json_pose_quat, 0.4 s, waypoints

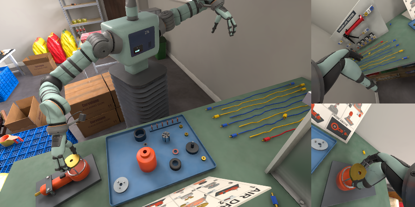R 379 -612 119, 3 2 -100, 72 -70 1, 49, tips 13 7 104, 20 70 105, 5 69 105. L 455 233 362, 0 0 -100, -100 0 0, 81, tips 13 10 103, 18 -89 104, 3 -90 105. Base. Camera 846 -544 609, -61 47 -64, 67 73 -10
{"right": {"position": [0.379, -0.612, 0.119], "rotation": [0.001, -0.921, -0.389, -0.018], "gripper": 0.049, "thumb": [0.013, 0.007, 0.104], "index": [0.020, 0.070, 0.105], "middle": [0.005, 0.069, 0.105]}, "left": {"position": [0.455, 0.233, 0.362], "rotation": [0.000, -0.708, 0.707, 0.001], "gripper": 0.081, "thumb": [0.013, 0.010, 0.103], "index": [0.018, -0.089, 0.104], "middle": [0.003, -0.090, 0.105]}, "base": [0.000, 0.000, 0.000]}

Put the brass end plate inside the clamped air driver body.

{"right": {"position": [0.379, -0.612, 0.109], "rotation": [0.005, -0.921, -0.389, -0.029], "gripper": 0.035, "thumb": [0.013, 0.018, 0.104], "index": [0.019, 0.064, 0.105], "middle": [0.005, 0.063, 0.104]}}
